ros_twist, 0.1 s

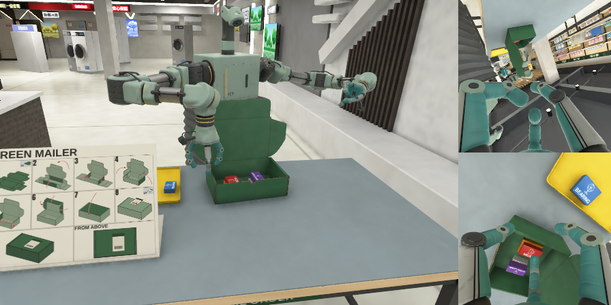R 399 -377 123, 1 1 -100, -90 44 0, 75, tips 0 -45 146, 39 23 147, -40 23 147. L 460 329 274, 14 -96 -23, 97 18 -16, 9, tips 0 0 147, 16 -10 108, -17 -9 108. Base. Camera 1152 -873 553, -72 57 -39, 61 79 2

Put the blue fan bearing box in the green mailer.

right_twist: {linear: {x: -0.198, y: -0.201, z: -0.035}, angular: {x: 0.02, y: -0.01, z: -0.17}}
right_gripper: {position: 0.075}
right_thumb: {thumb_x: 0.000, thumb_y: 0.000, thumb_z: 0.000}
right_index: {index_x: 0.000, index_y: 0.000, index_z: 0.000}
right_middle: {middle_x: 0.000, middle_y: 0.000, middle_z: 0.000}
left_twist: {linear: {x: 0.000, y: 0.000, z: 0.000}, angular: {x: 0.00, y: 0.00, z: 0.00}}
left_gripper: {position: 0.009}
left_thumb: {thumb_x: 0.000, thumb_y: 0.000, thumb_z: 0.000}
left_index: {index_x: 0.000, index_y: 0.000, index_z: 0.000}
left_middle: {middle_x: 0.000, middle_y: 0.000, middle_z: 0.000}
cmd_vel: {linear: {x: 0.000, y: 0.000}, angular: {z: 0.00}}
